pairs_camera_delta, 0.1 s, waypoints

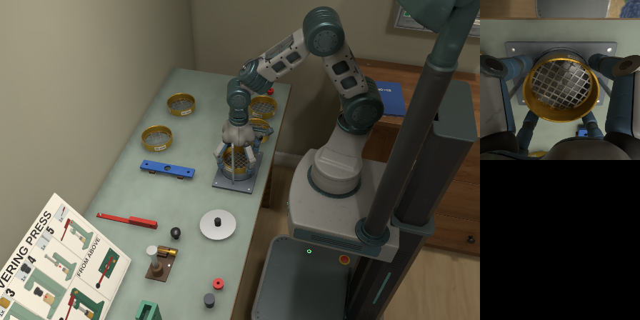R -5 -11 1401, -1 69 73, -85 38 -36, 111, tips 0 -65 157, 67 0 158, 0 65 158, -64 0 158. Base. Camera 1878, 0 -69 -73

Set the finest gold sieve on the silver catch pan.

position x=+0 y=-18 z=-19 rotation rx=-0.1 ry=+0.2 rz=-0.3 grip=+39 thumb thumb_x=+0 thumb_y=-20 thumb_z=+0 index index_x=+21 index_y=+0 index_z=+0 middle middle_x=+0 middle_y=+21 middle_z=+0 ring ring_x=-22 ring_y=+0 ring_z=+0 | base forward=+0 left=+0 turn_left=+0.0
